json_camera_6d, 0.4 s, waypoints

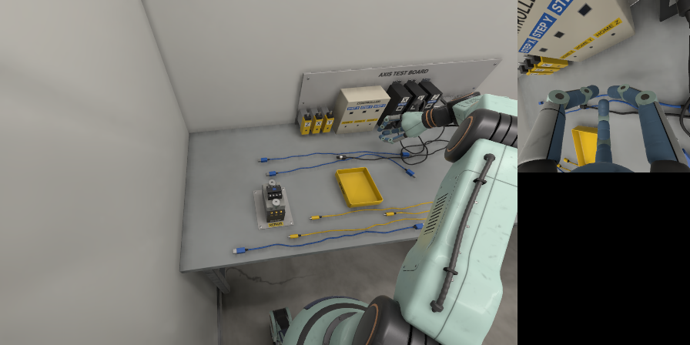R 489 -155 852, -46 12 88, 57 80 18, 15, tips 0 -17 145, 13 7 145, -12 7 144. Base. Head -8 54. Camera 1542, 0 -59 -81
{"arm": {"position": [0.489, -0.155, 0.852], "rotation": [0.682, -0.587, 0.435, 0.571, 0.800, 0.184], "gripper": 0.015, "thumb": [0.000, -0.017, 0.145], "index": [0.013, 0.007, 0.145], "middle": [-0.012, 0.007, 0.144]}, "base": [0.000, 0.000, 0.000], "head": [-0.140, 0.940]}

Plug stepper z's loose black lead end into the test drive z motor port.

{"arm": {"position": [0.445, -0.137, 0.838], "rotation": [0.345, -0.755, 0.557, 0.818, 0.533, 0.217], "gripper": 0.025, "thumb": [0.000, -0.021, 0.147], "index": [0.018, 0.010, 0.147], "middle": [-0.018, 0.010, 0.147]}, "base": [0.000, 0.000, 0.000], "head": [-0.140, 0.940]}
